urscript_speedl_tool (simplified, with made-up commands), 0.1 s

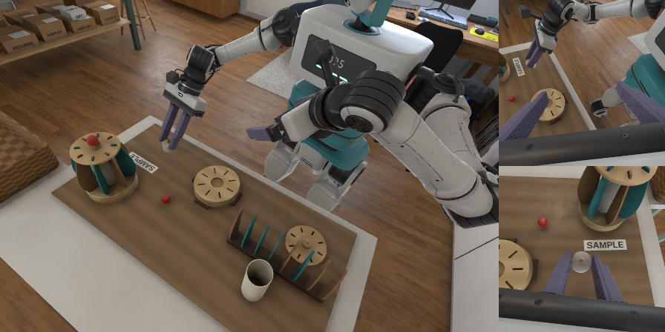R -186 551 562, -36 84 -40, -75 0 66, 36. L 102 338 448, -28 67 69, 79 -25 56, 128. Base. Camera 656, 9 75 66, 99 -11 0

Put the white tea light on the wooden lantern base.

right: speedl(in_tool([-0.008, -0.274, -0.055, 0.19, -0.01, -0.27]), a=5)
right: rq_move(195)
left: speedl(in_tool([0.000, 0.000, 0.000, 0.00, 0.00, 0.00]), a=5)
left: rq_move(0)
set_base([0.000, 0.000, 0.00])
